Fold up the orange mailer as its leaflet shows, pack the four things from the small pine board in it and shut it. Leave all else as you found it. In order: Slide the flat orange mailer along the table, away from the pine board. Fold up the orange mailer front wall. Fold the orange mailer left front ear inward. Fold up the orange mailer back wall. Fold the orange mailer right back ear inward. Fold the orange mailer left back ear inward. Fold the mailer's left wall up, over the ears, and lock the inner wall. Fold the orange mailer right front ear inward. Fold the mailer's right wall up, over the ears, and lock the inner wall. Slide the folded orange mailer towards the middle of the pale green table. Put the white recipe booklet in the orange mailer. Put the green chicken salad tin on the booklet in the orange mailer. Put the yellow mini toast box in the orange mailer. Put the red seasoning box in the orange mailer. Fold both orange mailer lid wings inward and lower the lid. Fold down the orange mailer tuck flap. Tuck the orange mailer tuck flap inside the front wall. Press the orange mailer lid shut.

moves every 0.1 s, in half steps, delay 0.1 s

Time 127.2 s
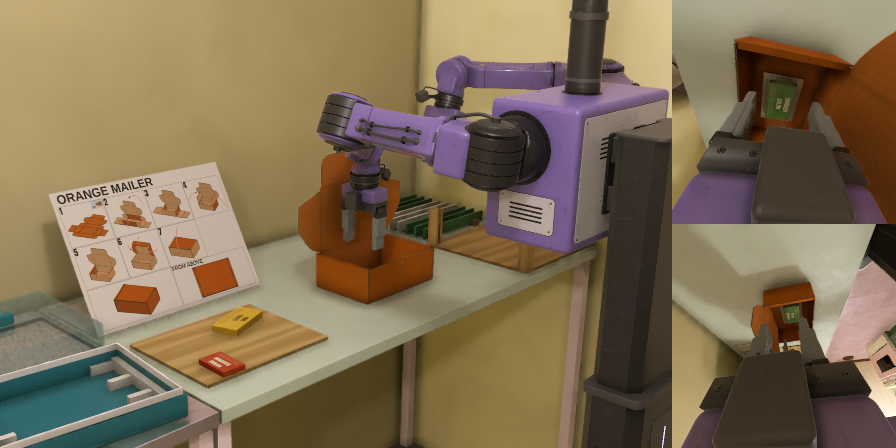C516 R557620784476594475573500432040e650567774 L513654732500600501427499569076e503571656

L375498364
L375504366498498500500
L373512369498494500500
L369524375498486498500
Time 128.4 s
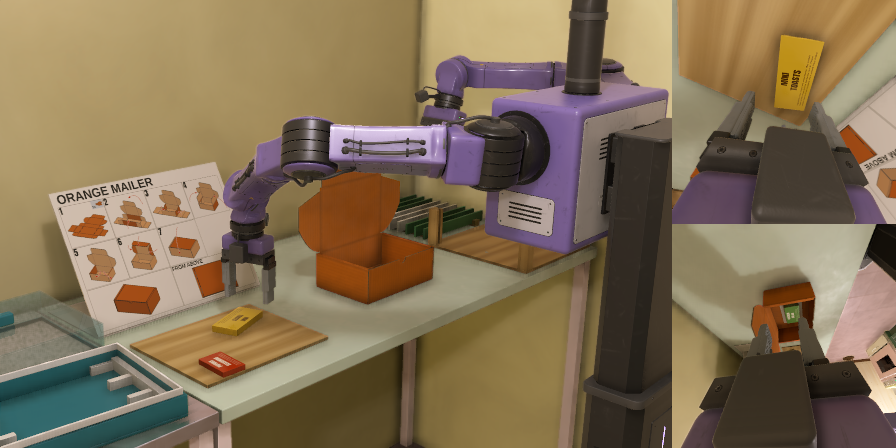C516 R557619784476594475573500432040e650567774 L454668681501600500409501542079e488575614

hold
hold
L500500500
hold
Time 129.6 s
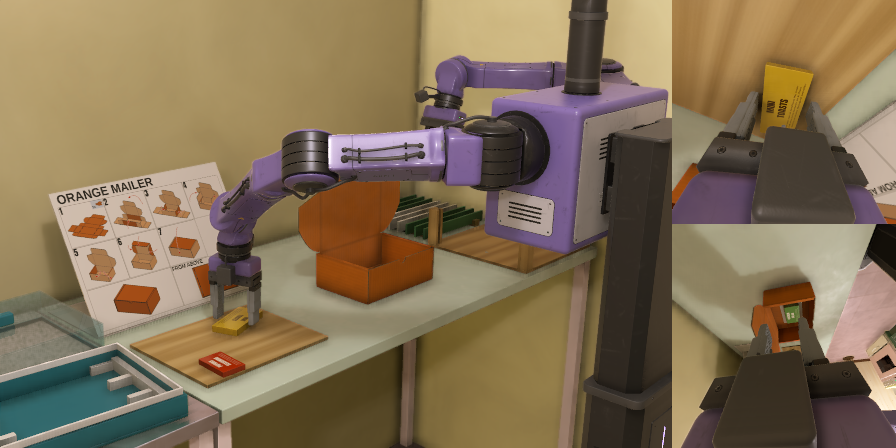C516 R557619784476594475573500432040e650567774 L450677677500600500408500539067e488580615

hold
hold
L500502500500500500497
hold
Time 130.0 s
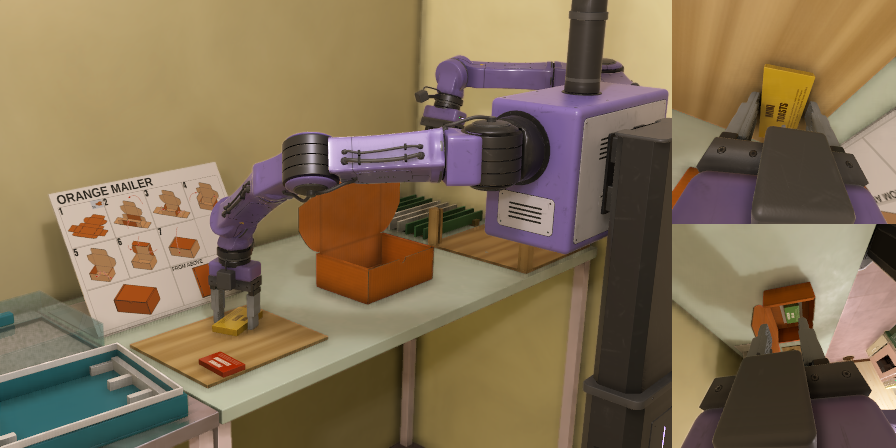C516 R557619784476594475573500432040e650567774 L450679677500600500408500539067e489581616

L500500500500500500497
hold
L500500500500500500497
hold
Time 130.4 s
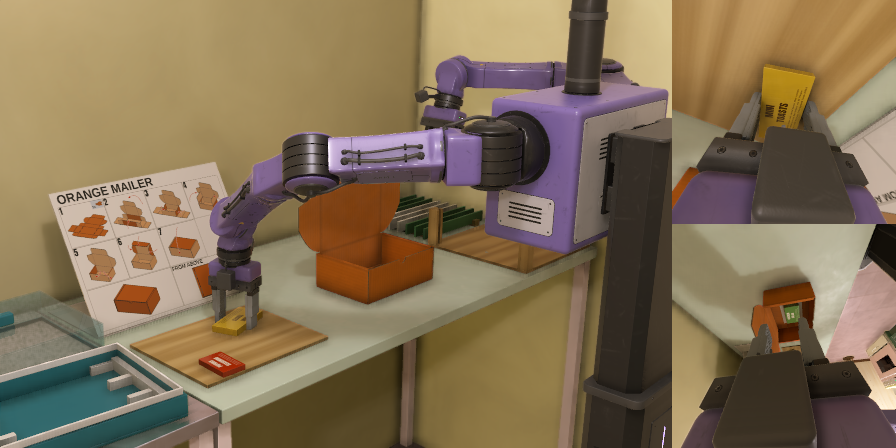C516 R557619784476594475573500432040e650567774 L450679677500600500408500539061e489582616

L500500498500500500497
hold
L500500498500500500497
hold
hold
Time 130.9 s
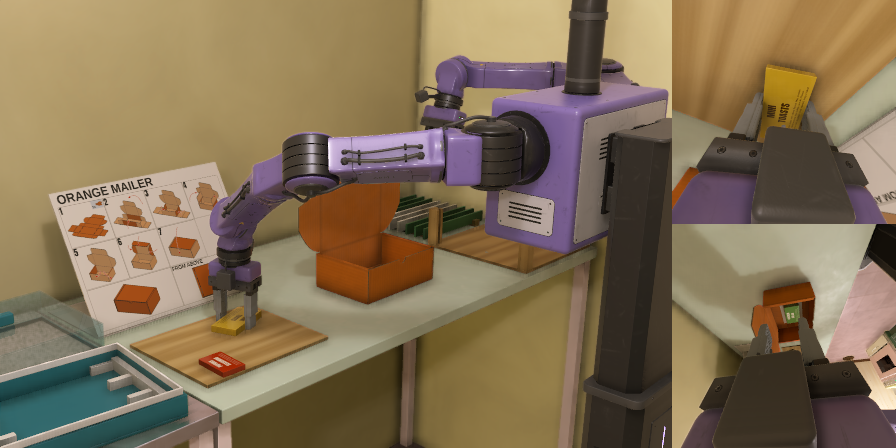C516 R557619784476594475573500432040e650567774 L450679677500600500408500539055e489582616

hold
L500486500
L500462500
L500440500
L502424500
L502430500
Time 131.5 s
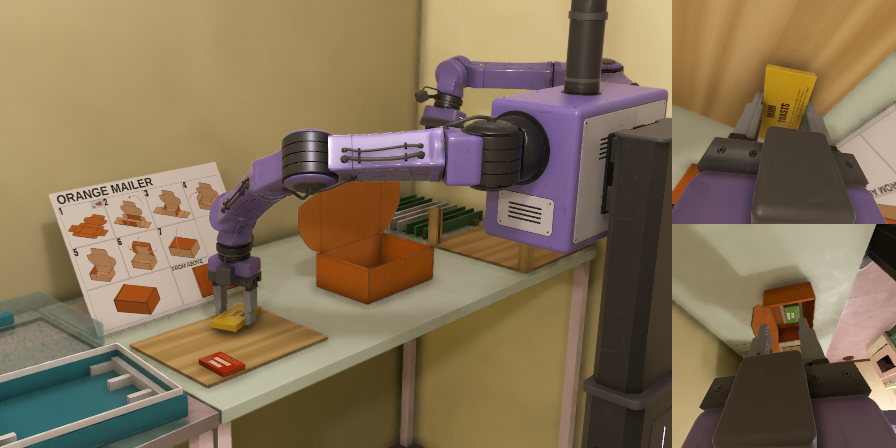C516 R556620784477594475573500432040e650567774 L450675677500600500408500539055e488579614

hold
hold
hold
hold
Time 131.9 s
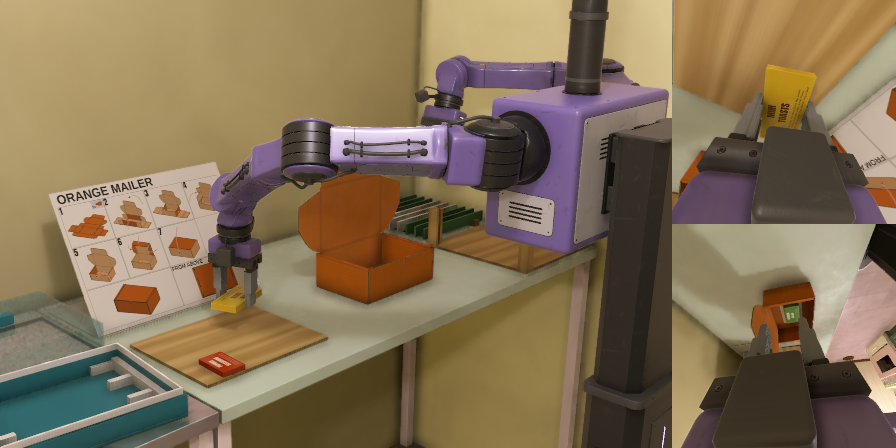C516 R557619784476594475573500432040e650567774 L450667677500600500408500539055e488575612

L500498500
hold
L520490516500506500500
L557480543500516500500
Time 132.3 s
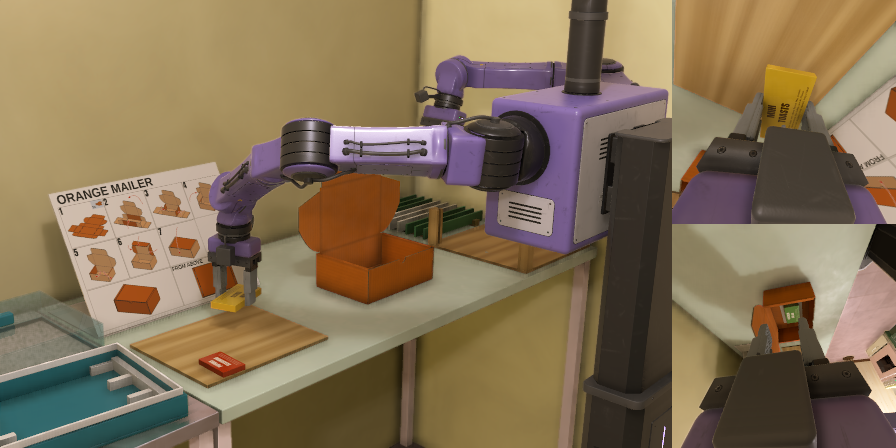C516 R557619784476594475573500432040e650567774 L450667677500600500408500539055e488575612

L595468570500526500500e500484518
L620460590500534500500
L630454597500536500500
L634454599500538500500
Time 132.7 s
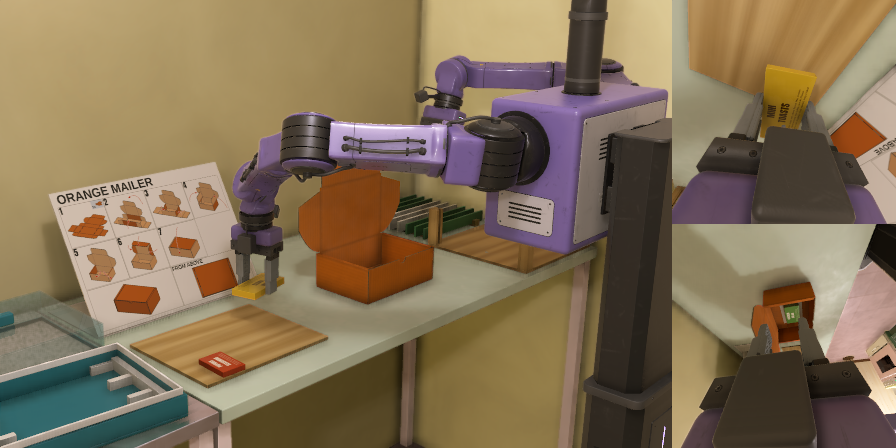C516 R556620784477594475573500432040e650567774 L460663685500600500412500548055e488573614

L632458599500536500500
L632462601500532500500
L628472607500524500500
L626482615
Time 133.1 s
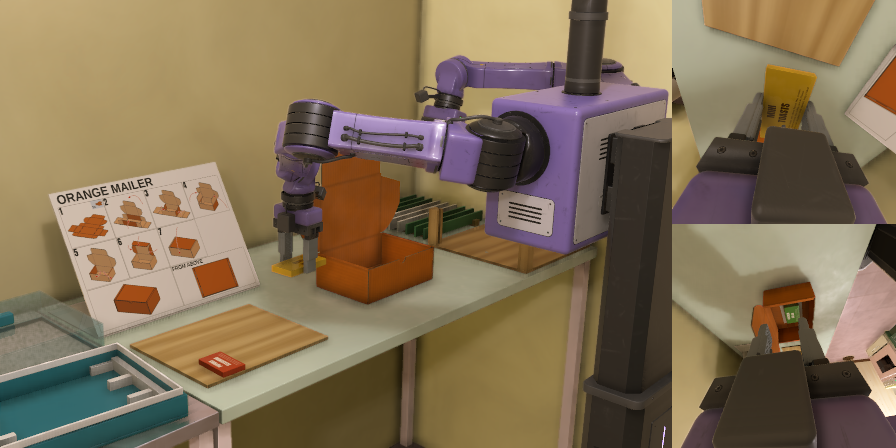C516 R557619784477594475573500432040e650567774 L482656702500600500424500565055e490569623

L622490620
L620496624
L618498624
L621500626
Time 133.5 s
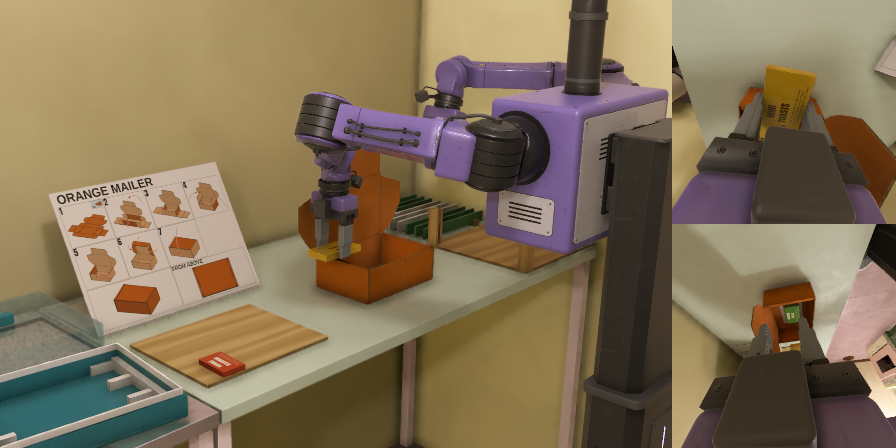C516 R557619784477594475573500432040e650567774 L500654719500600500427500568055e494568639

L616508622
L612524618
L592558596
L563600567
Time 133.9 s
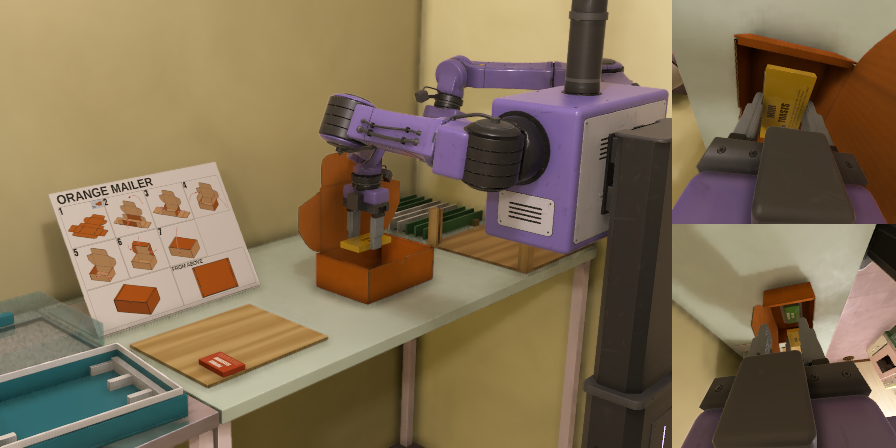C516 R557619784476594475573500432040e650567774 L518656737500600499427500568055e505572657

L533612535
L512594514
L500562502
L498536498502500500500
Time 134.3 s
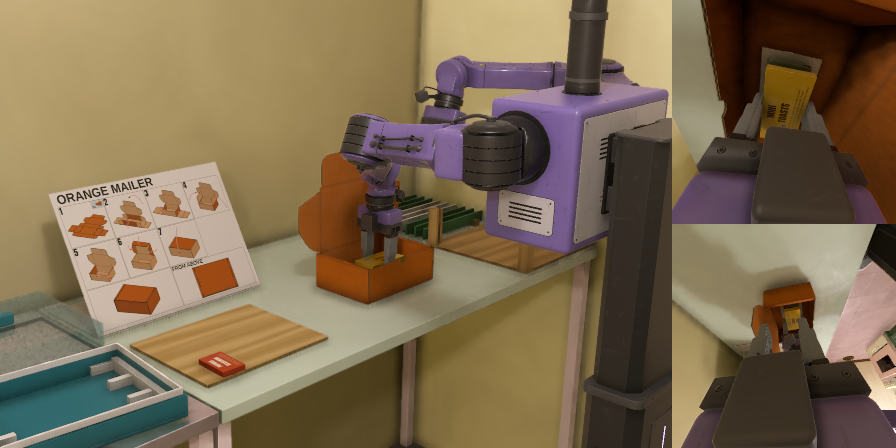C516 R557620784476594475573500432040e650567774 L524671744500600499427500568055e514582667

L500522498
hold
hold
L498502500
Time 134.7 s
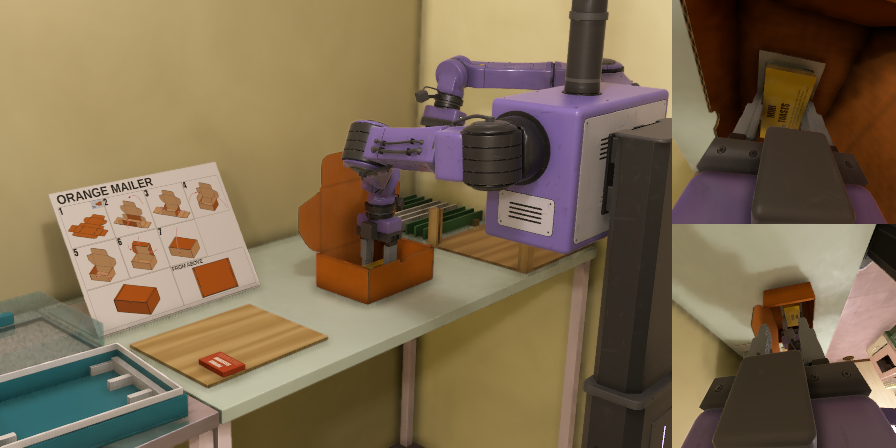C516 R557619784476594475573500432040e650567774 L524674744500600500427500568055e515585667

hold
hold
hold
L502500500500500500519
hold
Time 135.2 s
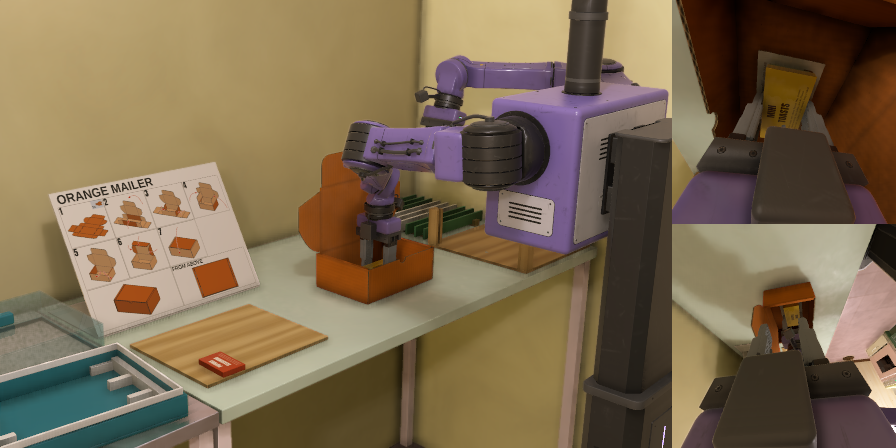C516 R557619784476594475573500432040e650567774 L524674744500600500427500568055e515586667

hold
hold
L500472500
L500424500
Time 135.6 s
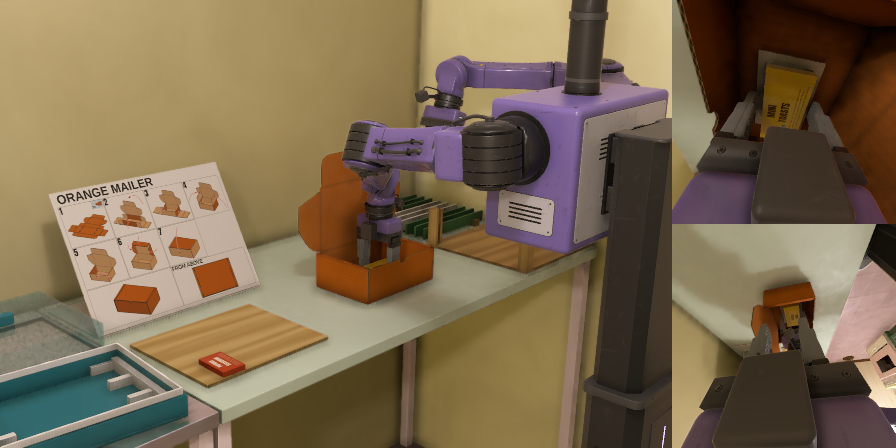C516 R557619784476594475573500432040e650567774 L524674744500600500427500568074e515586667

L486386486
L465376463
L437400431
L412436404
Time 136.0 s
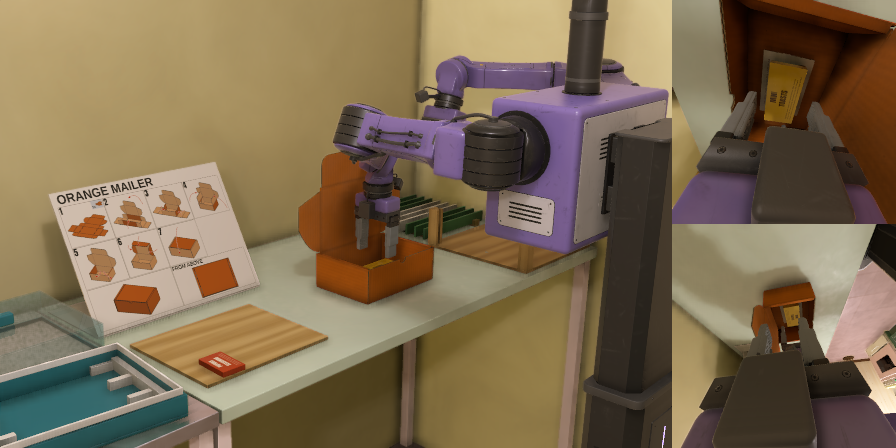C516 R557620784476594475573500432040e650567774 L522662743500600500427500568074e511577664

L394468386
L383488376
L381496372
L381500368
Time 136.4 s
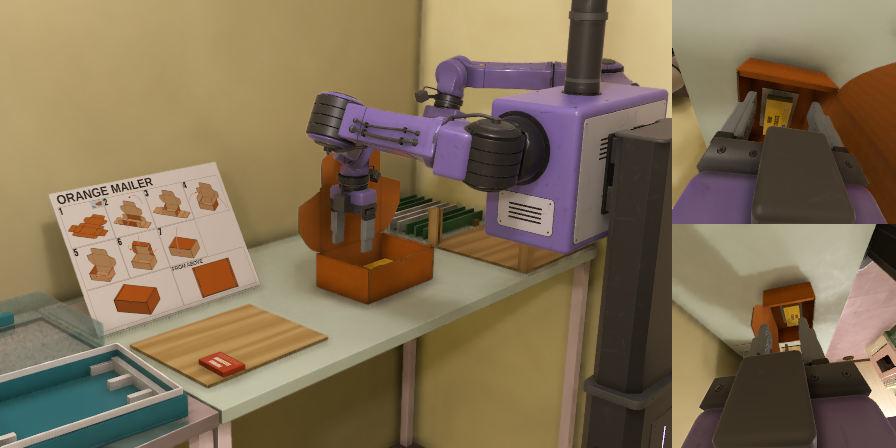C516 R557619784476594475573500432040e650568774 L508654728500600501427499568074e499570649

L383502366498494500500
L389508362498482500500
L397514356498462500500
L409522350500440500500
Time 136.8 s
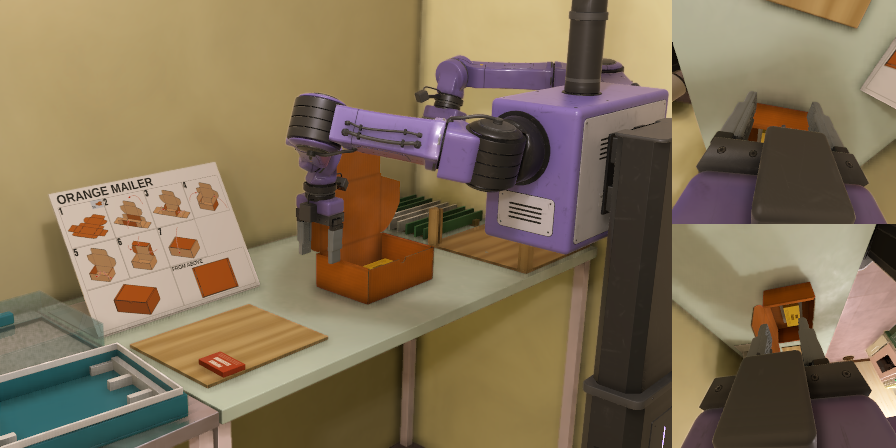C516 R557619784476594475573500432040e650568774 L489654706500600501424499565074e491568630

L419528348500424500500
L425530345500414500500
L427530343498408498500
L427532343498406498500
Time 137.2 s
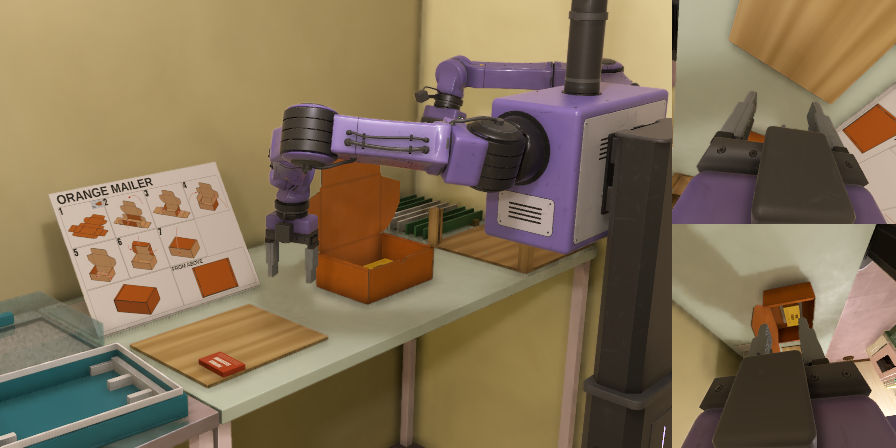C516 R557619784476594475573500432040e650568774 L476658684500600501406499533074e489569610

L427532343498406498500
L429532343500408500500
L429532343500408500500
L429532343500408502500
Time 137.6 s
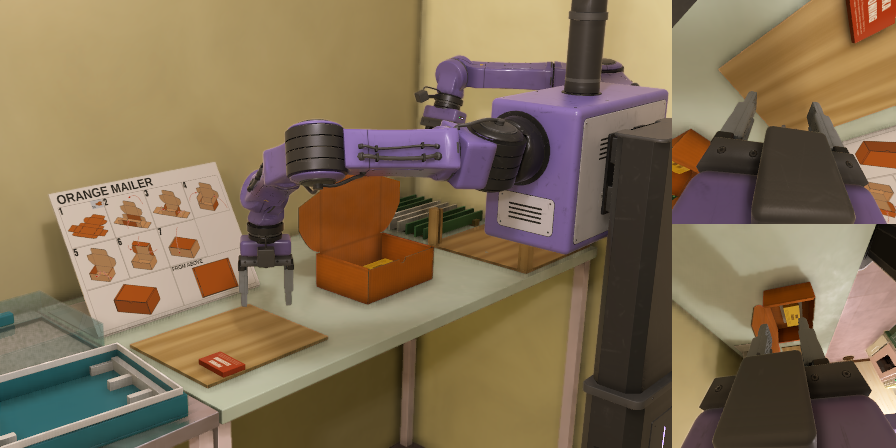C516 R557620784476594475573500432040e650568774 L465663660500600501401500485074e491572591

L429532343498406500500
L429532343498406500500
L439526367498422500500
L460518411498448500500
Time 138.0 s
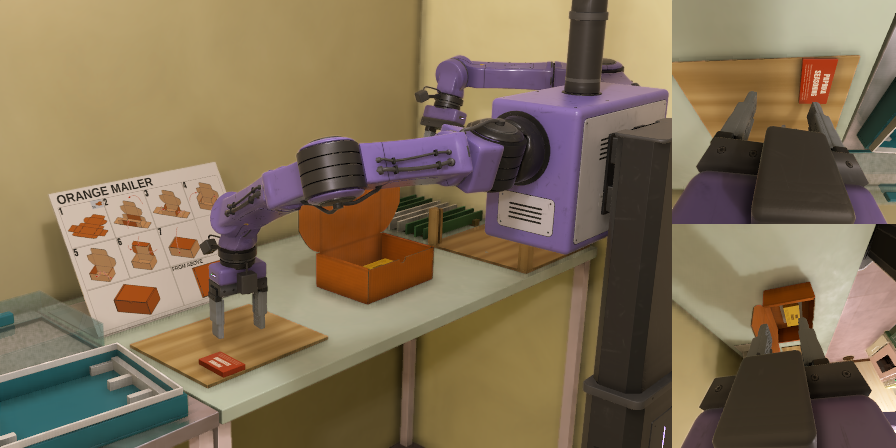C516 R557619784476594475573500432040e650568774 L455667640500600501416500445074e497575577

L479510454
hold
hold
hold
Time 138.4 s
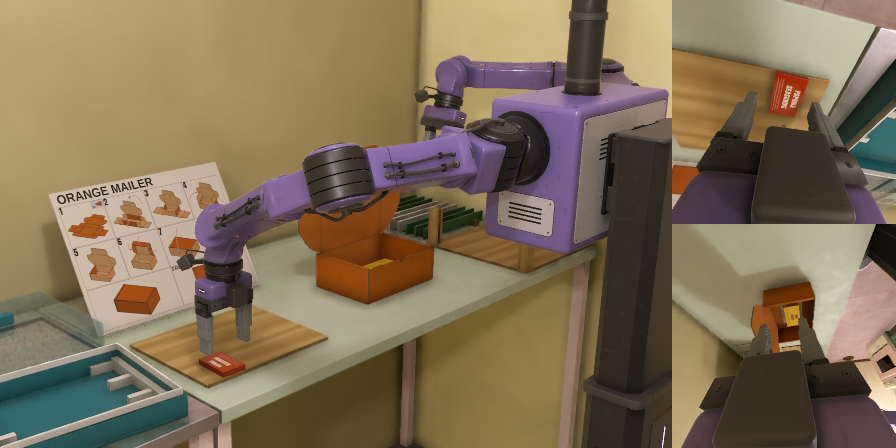C516 R557619784476594475573500432040e650567774 L450669629500600500431500428074e500577572

hold
L494516492500504500497
L490532488500508500500
L490542488
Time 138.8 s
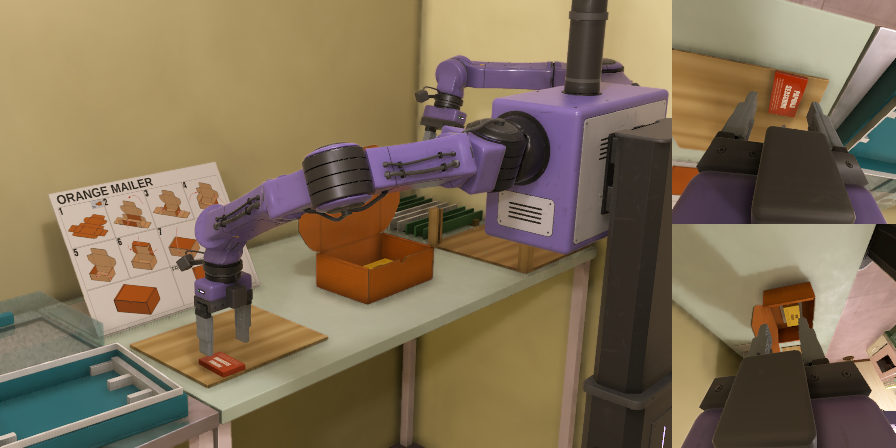C516 R557619784476594475573500432040e650567774 L450670628500600500430500428071e500577573

L494544492500506500497
L498540496
L500536498500502500497
L500526498
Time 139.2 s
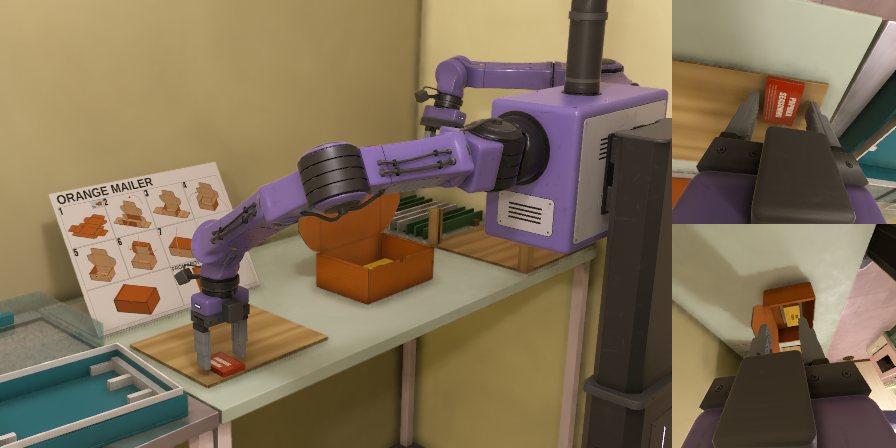C516 R557619784476594475573500432040e650567774 L449677627500600500428500431065e498577575

L500516500500500502497
hold
L500502500502500500497
hold
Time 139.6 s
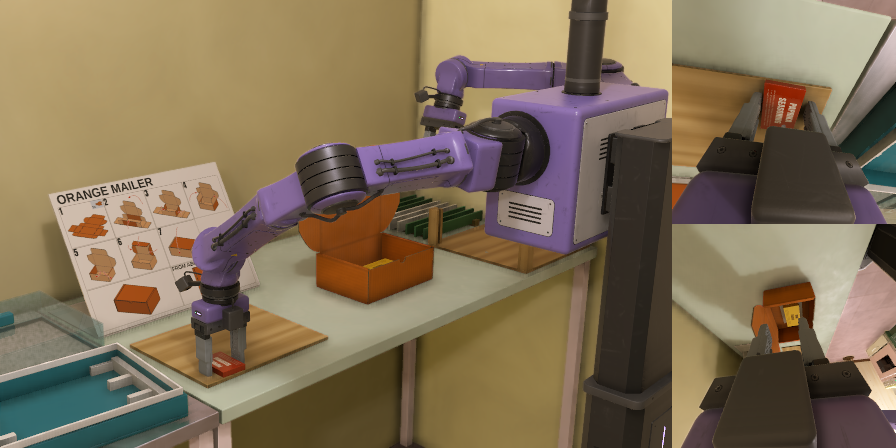C516 R557619784476594475573500432040e650567774 L449679627500600500428500431062e497578577

L500498500500500500497
hold
L500498500500500500497
L500500500
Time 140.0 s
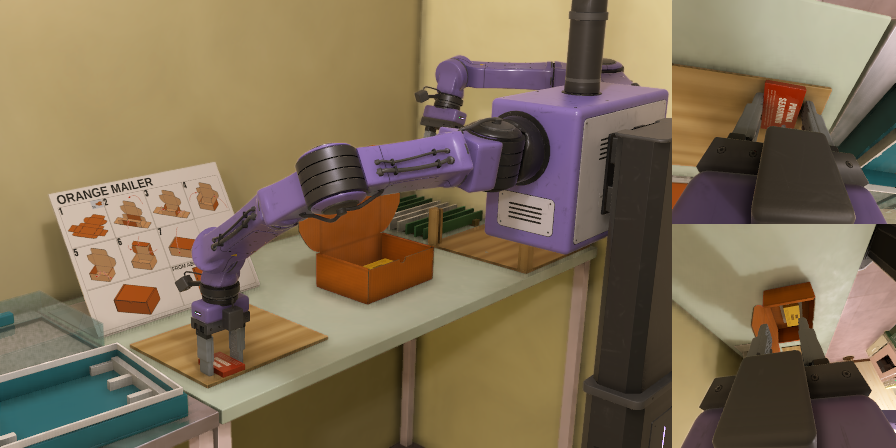C516 R557619784476594475573500432040e650567774 L449679627500600500428500431053e497578577

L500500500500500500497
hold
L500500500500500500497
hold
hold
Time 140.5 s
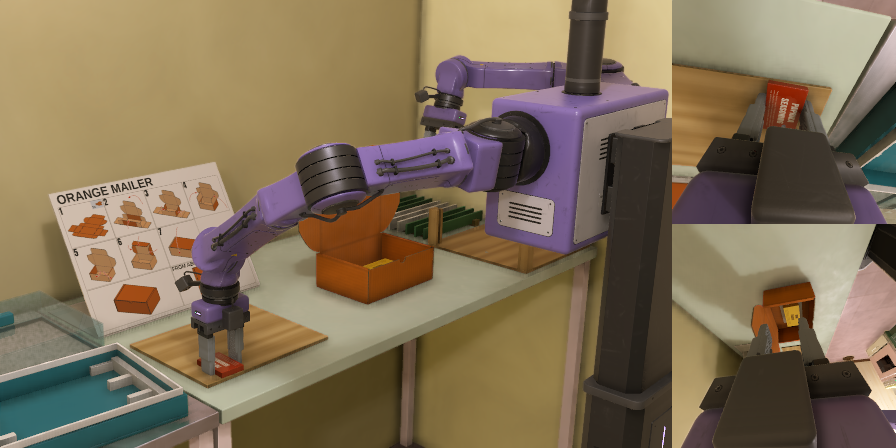C516 R557619784476594475573500432040e650567774 L449679627500600500428500431049e497578577

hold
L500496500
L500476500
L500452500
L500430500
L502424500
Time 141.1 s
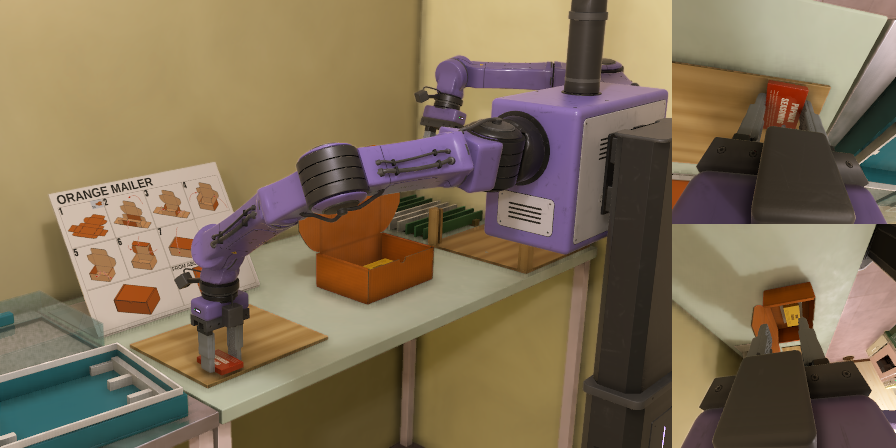C516 R557620784477594475573500432040e650567774 L448678627500600500428500431049e498577575

L502442500
L502466500
hold
hold
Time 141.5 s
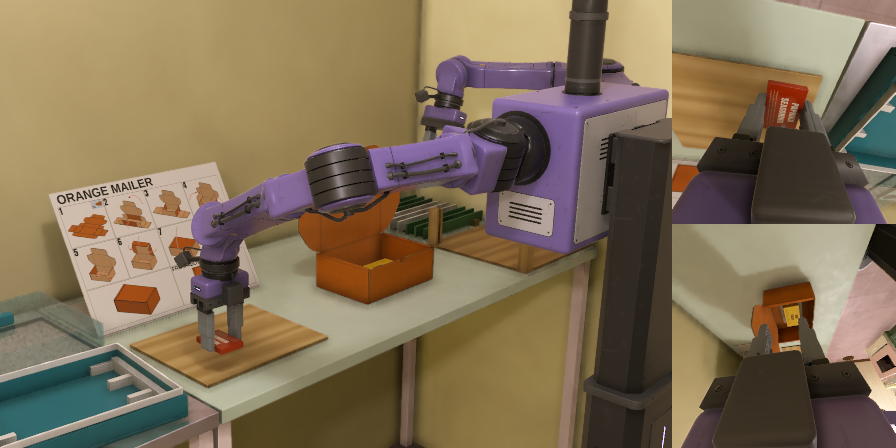C516 R557619784476594475573500432040e650567774 L449667627500600500428500431049e501577571

hold
hold
L523492548500526500500
L546484595500554500500
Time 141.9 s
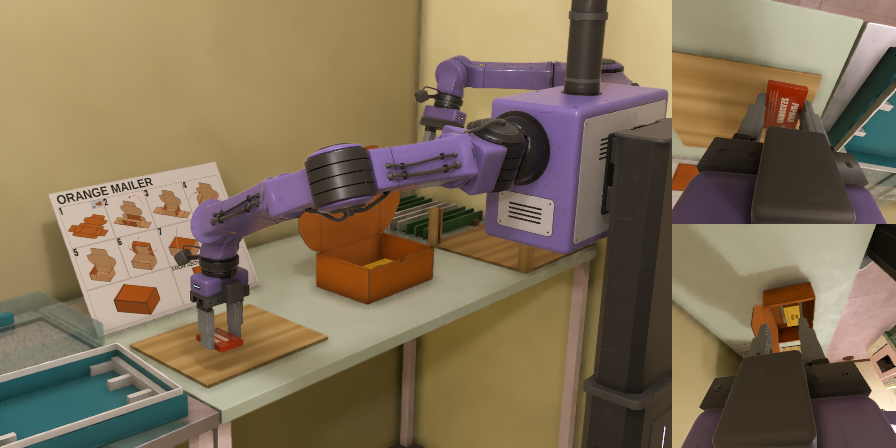C516 R557619784476594475573500432040e650567774 L449667627500600500428500431049e501576571

L567476639500578500500e465484557
L575474659500590500500e459484575
L579474664500592500500
L581474664500594500500
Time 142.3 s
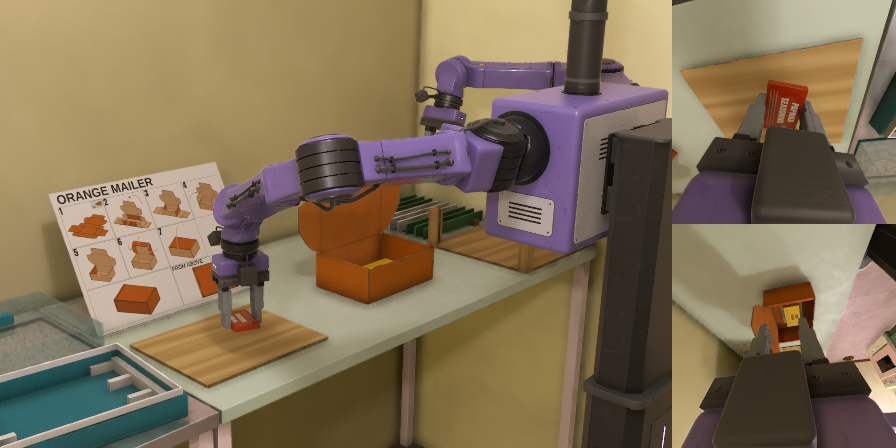C516 R557619784477594475573500432040e650567774 L457664646500600500408500462049e497574578

L581474664500594500500
L581472664500594500500
L581472664500594500500
L583472664502594500500
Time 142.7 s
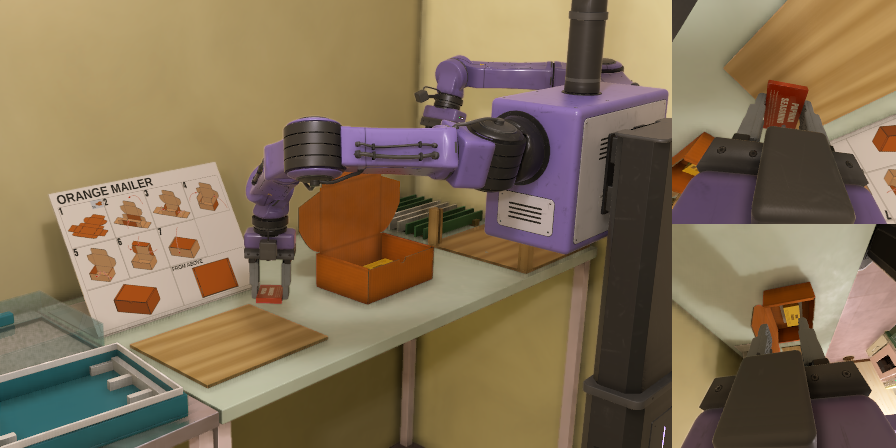C516 R557619784477594475573500432040e650567774 L469660671500600500400500510049e491571595

L583474664502592500500
L585476662502588498500
L593480658500572498500
L601484652500552500500
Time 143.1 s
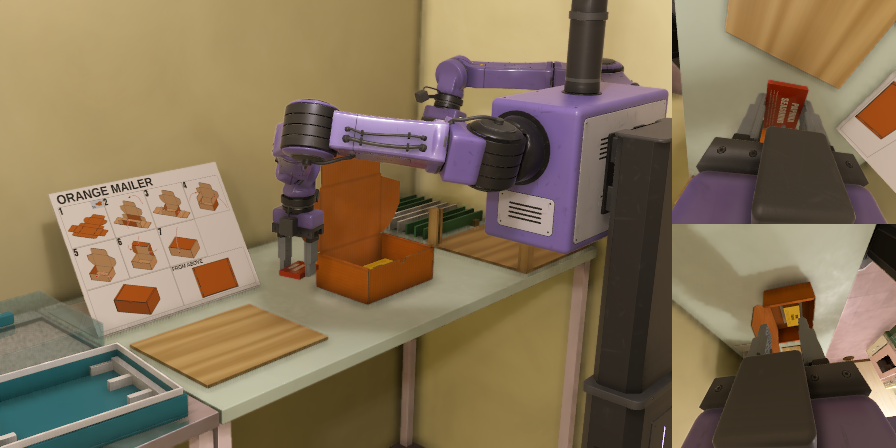C516 R557619784477594475573500432040e650567774 L482656695500600500416500554049e489568616

L613490646502532500500
L621496640
L625498636
L627500633
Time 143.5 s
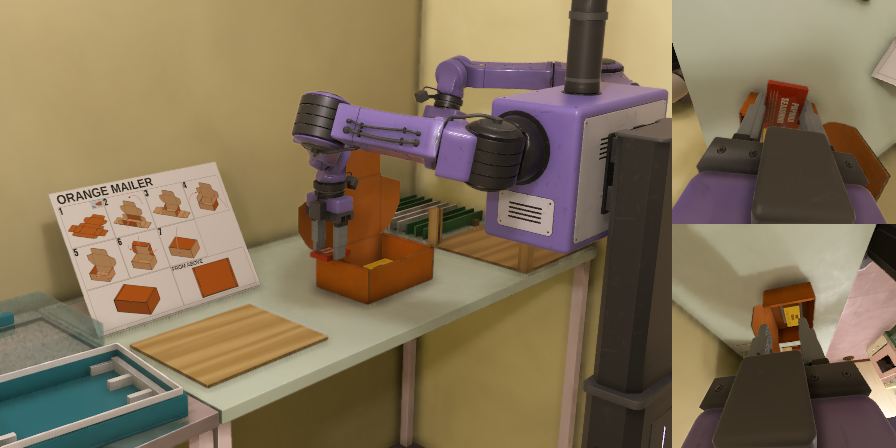C516 R557620784477594475573500432040e650567774 L498655717500600500428500569049e493568637

L627502633
L623514630
L598554604
L569594573
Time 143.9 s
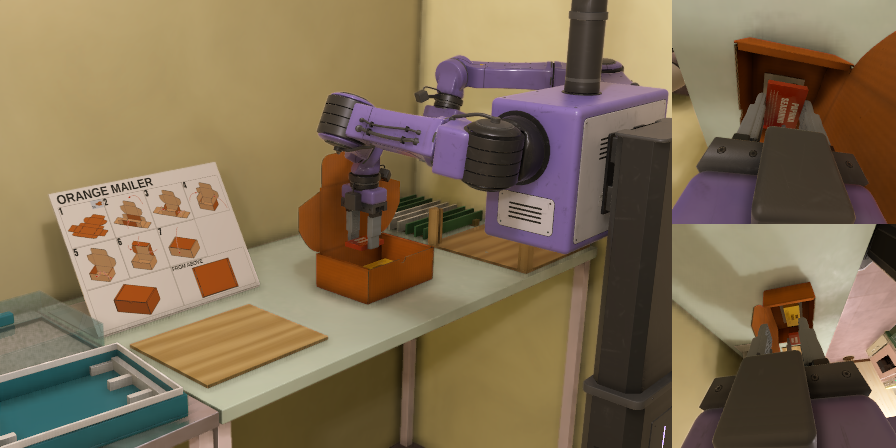C516 R557619784477594475573500432040e650567774 L517655737500600500428501569049e504571656

L537596539
L514574518
L502546504
L498528500
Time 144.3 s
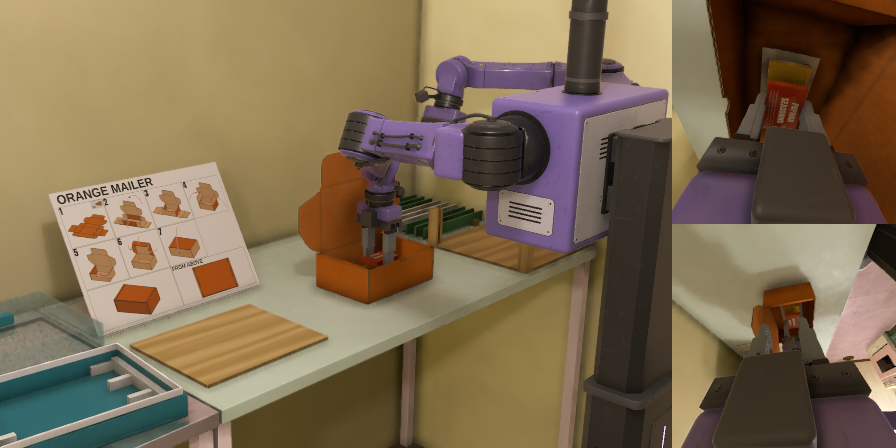C516 R557620784476594475573500432040e650567774 L524668744500600500428500569049e513581666

L498518498
L498508500
hold
hold
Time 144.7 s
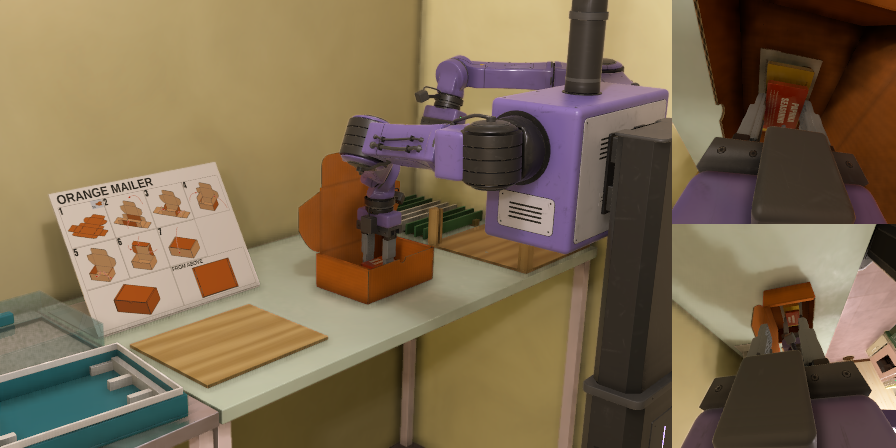C516 R557619784476594475573500432040e650567774 L524671744500600500428500569049e514583667

L500502500500500500519
hold
hold
hold
L500492500500500500495
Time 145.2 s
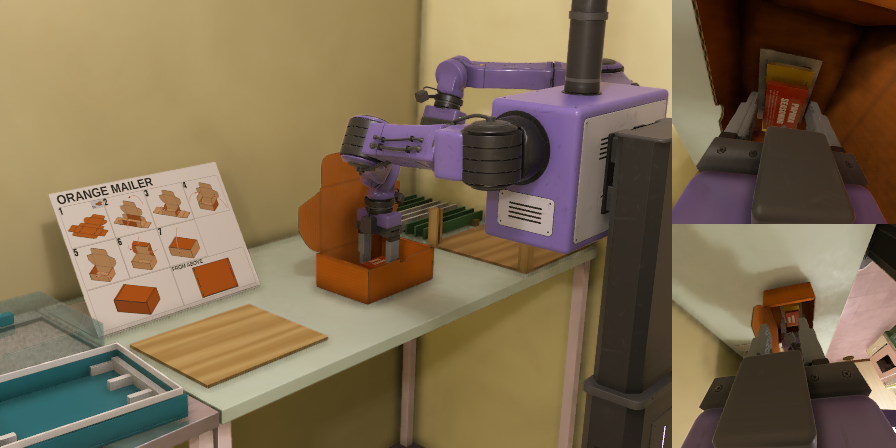C516 R557620784476594475573500432040e650567774 L524671744500600500428500569068e514583667

L500450498
L496404496500498500492
L484368486504498498500
L471356471506500494495
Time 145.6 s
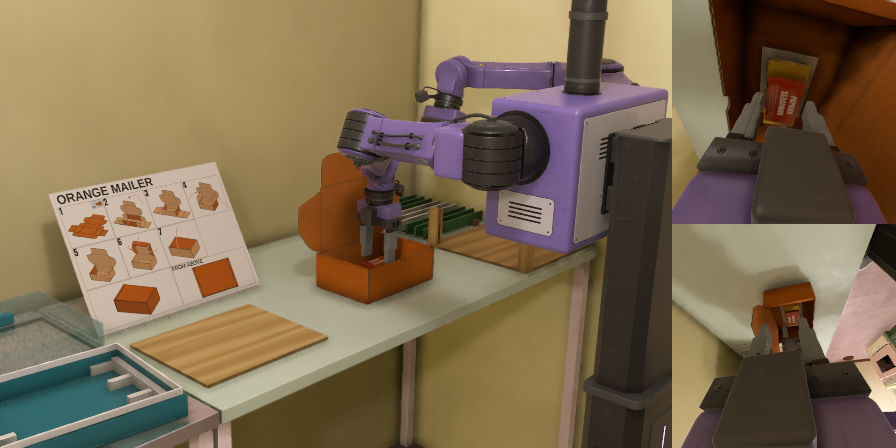C516 R557620784476594475573500432040e650567774 L523664744500600501427500569058e513580666

L449364451512500488500
L431376433516500484495
L416388422520500480500
R494500500 L410392414522500478496
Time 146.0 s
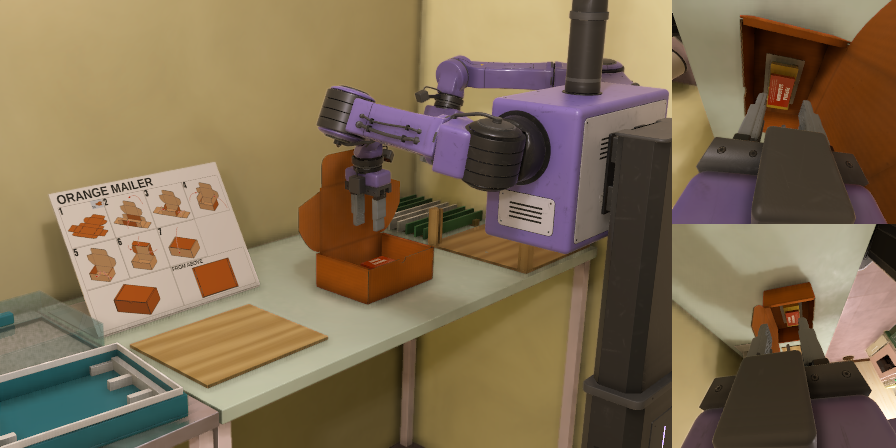C516 R557620784476594475573500432040e650567774 L516644737506600507427499569048e503568655

R474502505 L408394414522500478500
R450506509 L406396416522500478496
R428508513 L399406432522500480500
R416510514 L387422456520500482500
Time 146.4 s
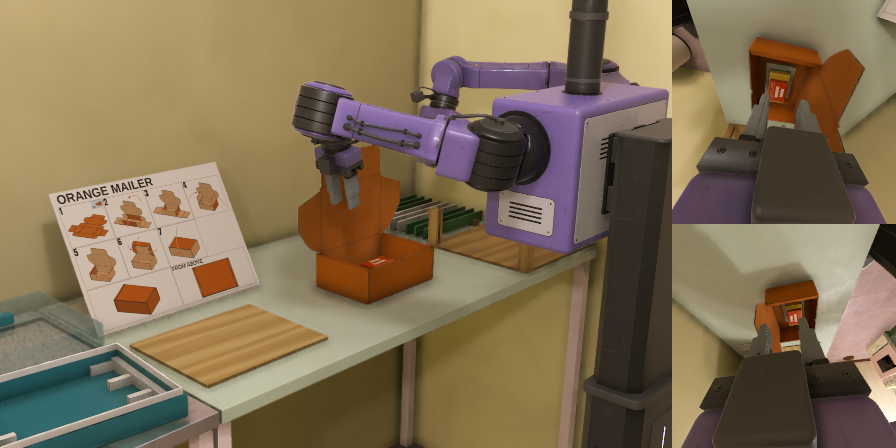C516 R554620785477594475573500432040e647567774 L504630726515597517427500568040e493563634

R410510516 L378456502514500486500
R414512516 L383488544
R436508513 L415506554
L451508541
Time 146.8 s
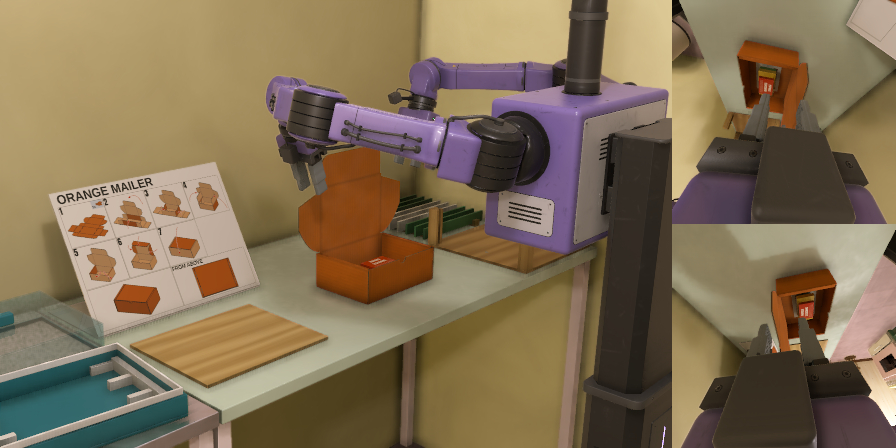C516 R540621787477594475573500432040e633568773 L485621724524594525427500568040e491563628

R486502504
hold
hold
hold
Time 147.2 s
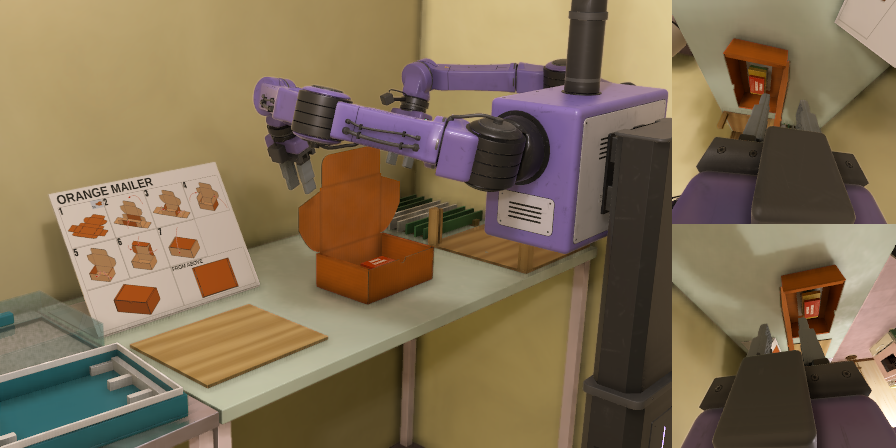C516 R537622788477594475573500432040e628568772 L481621728524594525427500568040e493565634

R494520496 L502520506
R492538492500502500497 L508538512500502502497
R488554484 L514554516
R488558482500502502497 L516560516
